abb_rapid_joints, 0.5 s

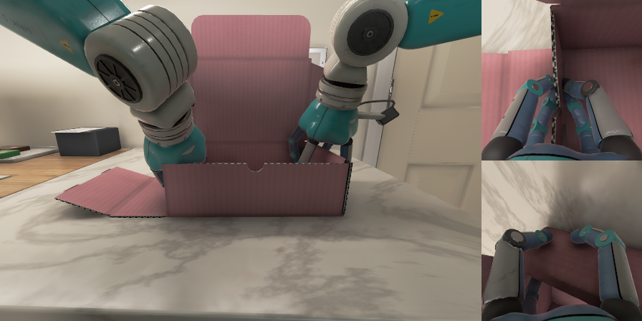R joints 93 42 -83 99 -108 70 119, 538 -83 36, 42 9 -90, -74 62 -28, 39, tips 0 -24 122, 24 0 122, 0 29 123, -25 0 122. L joints 103 44 -102 120 -127 77 66, 496 139 20, 63 12 -76, 61 -69 40, 0, tips 0 7 123, 8 0 124, 0 -7 123, -8 0 123. Torso joints 374. Base. Head 6 15. Camera 170 10 144, 96 10 -26, 10 -99 0
T_ROB_R: MoveAbsJ [92.9,42.1,-82.5,99.4,-108.3,70.2,118.5], vmax, fine, tool0;
T_ROB_R: g_MoveTo 39.4;
T_ROB_R: Set_thumb [0.0,-24.1,122.4];
T_ROB_R: Set_index [23.6,0.0,122.3];
T_ROB_R: Set_middle [0.0,28.7,123.1];
T_ROB_R: Set_ring [-25.3,0.0,122.2];
T_ROB_L: MoveAbsJ [102.6,44.1,-102.0,119.6,-127.1,76.8,65.9], vmax, fine, tool0;
T_ROB_L: g_MoveTo 0.3;
T_ROB_L: Set_thumb [0.0,6.6,123.1];
T_ROB_L: Set_index [8.4,0.0,123.6];
T_ROB_L: Set_middle [0.0,-7.1,123.2];
T_ROB_L: Set_ring [-8.2,0.0,122.7];
Set_torso [373.7];
Set_base [0.0,0.0,0.0];
Set_head [5.9,15.0];

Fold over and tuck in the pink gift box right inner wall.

T_ROB_R: MoveAbsJ [91.2,42.0,-75.5,87.6,-84.5,75.2,101.5], vmax, fine, tool0;
T_ROB_R: g_MoveTo 41.8;
T_ROB_R: Set_thumb [0.0,-25.8,123.0];
T_ROB_R: Set_index [25.7,0.0,122.8];
T_ROB_R: Set_middle [0.0,28.7,123.2];
T_ROB_R: Set_ring [-27.8,0.0,123.0];
T_ROB_L: MoveAbsJ [102.2,43.8,-102.5,119.8,-128.3,77.0,66.5], vmax, fine, tool0;
T_ROB_L: g_MoveTo 0.0;
T_ROB_L: Set_thumb [0.0,-6.6,115.0];
T_ROB_L: Set_index [-13.2,1.0,108.9];
T_ROB_L: Set_middle [1.0,13.0,110.1];
T_ROB_L: Set_ring [9.8,1.0,111.6];
